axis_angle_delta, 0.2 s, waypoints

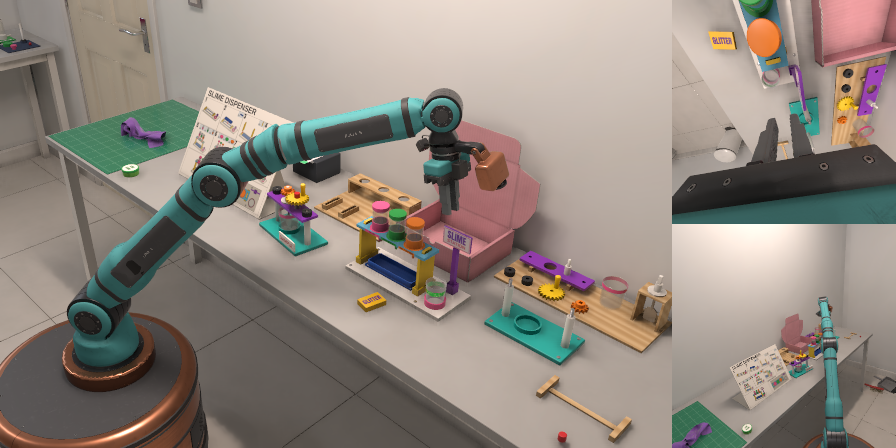R 601 -775 1068, 0 -20 -98, 100 1 0, 18. Base. Camera -530 -1573 1838, 60 62 -51, 72 -69 0

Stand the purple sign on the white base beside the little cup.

position: -7.3 0.0 1.1; rotation: 1.00 -0.05 0.00 4.2
base: 0.0 0.0 0.0
